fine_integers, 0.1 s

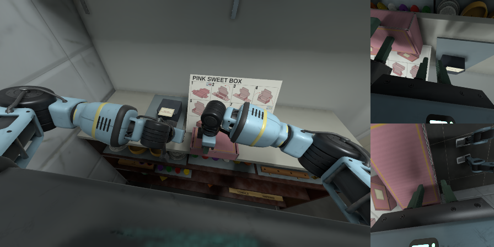R 438 -35 909, 2 0 -100, -100 2 -2, 43. L 458 100 965, 64 -14 -75, 20 98 -1, 22. Base. Head 9 49. Camera 117 12 1419, 65 10 -75, 15 -99 0
43773,-3453,90898,-21911,22358,-163,4277,45757,10043,96540,2418,24135,-1048,2195,0,0,0,1511,8498

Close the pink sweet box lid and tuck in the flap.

43795,-3449,91798,-22010,22460,-3,7977,46674,11568,96444,1478,24372,-2288,2495,11,4,0,1507,8497
